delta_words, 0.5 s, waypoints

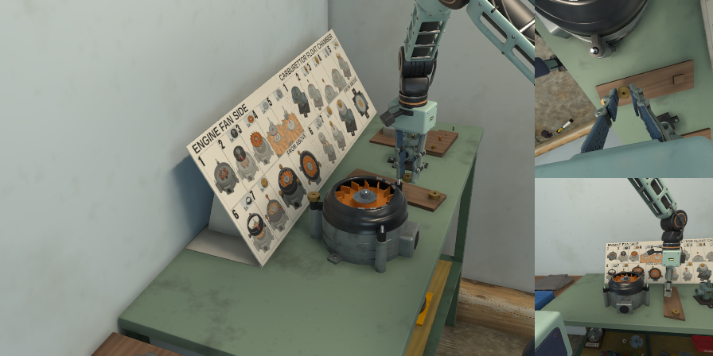R 297 723 1253, 0 100 0, -78 0 62, 26. Base. Camera 807, -3 50 87, 100 6 0

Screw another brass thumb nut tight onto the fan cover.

R left 20 up 50 near 30 ccw 18 close 13 B500500500
